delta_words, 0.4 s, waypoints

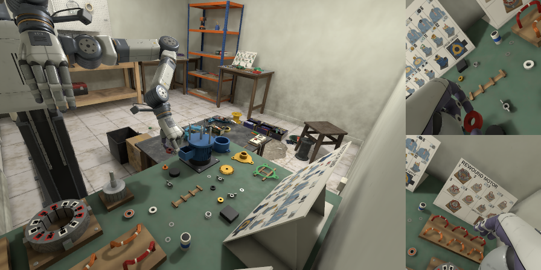R -309 150 422, 1 100 0, 59 0 -80, 96, tips 15 -12 123, 21 106 124, 4 106 125, -13 107 122, -28 104 102. L -103 417 612, 0 100 0, -69 0 72, 14, tips 18 -26 106, 18 -66 108, 6 -44 64, -10 -42 58, -22 -41 52. Base. Camera 537, 3 48 88, 100 -6 0

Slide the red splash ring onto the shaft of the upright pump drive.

R right 0r500500500 L right 87 up 70 away 66 ccw 20 close 14t500498499i501505498m500500500r500500500l500500500 B500500500
